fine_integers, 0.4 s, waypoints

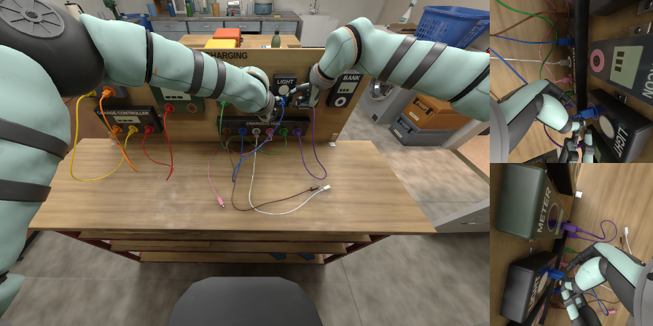R 629 -144 241, 56 68 -48, -14 -49 -86, 8, tips 13 25 104, 14 54 105, 6 38 53. L 625 -108 221, 70 -70 -13, 0 -18 98, 15, tips 14 -18 104, 12 -57 106, 5 -36 62. Base. Head 0 42. Camera 143 -1 507, 65 0 -76, 0 -100 0
62933,-14441,24074,-20574,5065,-5402,804,1274,2522,10433,1380,5399,10543,573,3774,5271,62478,-10767,22138,16495,5658,6798,1532,1375,-1832,10416,1245,-5661,10554,547,-3587,6156,0,0,0,6,7410

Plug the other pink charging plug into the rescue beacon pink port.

52600,-24396,31206,-20983,4541,-7624,1142,1291,2220,10445,1280,5599,10543,560,3699,6158,55427,-4284,23449,16948,510,8203,1271,1265,-2210,10431,1252,-5634,10568,546,-3600,6214,-18,-11,-3,3,7405
